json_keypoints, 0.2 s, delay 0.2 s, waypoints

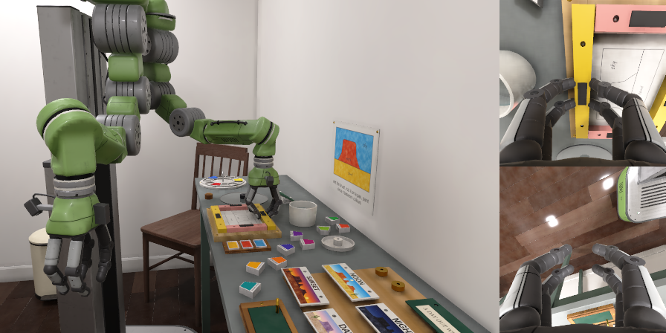R 116 -596 96, 0 0 -100, 18 98 0, 30, tips 18 -23 147, 18 22 146, -18 23 147, -18 -23 147. L 445 -60 32, 0 0 -100, -99 -17 0, 16, tips 19 15 144, 18 -17 144, -18 -16 145, -18 16 144. Base. Camera 381 -1184 413, 2 98 -20, 100 -2 1
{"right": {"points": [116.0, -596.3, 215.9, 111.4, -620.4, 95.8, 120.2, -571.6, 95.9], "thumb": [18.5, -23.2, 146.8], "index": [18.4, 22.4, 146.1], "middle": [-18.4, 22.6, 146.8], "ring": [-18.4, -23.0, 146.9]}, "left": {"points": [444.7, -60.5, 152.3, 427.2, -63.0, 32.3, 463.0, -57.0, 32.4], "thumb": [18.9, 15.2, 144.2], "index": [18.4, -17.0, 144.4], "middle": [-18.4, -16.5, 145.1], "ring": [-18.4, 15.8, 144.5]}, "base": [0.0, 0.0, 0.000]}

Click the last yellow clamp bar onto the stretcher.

{"right": {"points": [115.7, -596.5, 215.6, 111.1, -620.5, 95.6, 119.9, -572.0, 95.7], "index": [18.4, 21.4, 145.6], "middle": [-18.4, 21.3, 145.6], "ring": [-18.4, -21.6, 145.8]}, "left": {"points": [444.5, -60.1, 154.8, 426.2, -63.5, 34.8, 463.2, -57.1, 34.8], "thumb": [18.9, 16.2, 144.3], "index": [18.4, -18.5, 145.0], "middle": [-18.4, -18.0, 145.7], "ring": [-18.4, 17.1, 145.0]}, "base": [-0.1, 0.0, 0.000]}
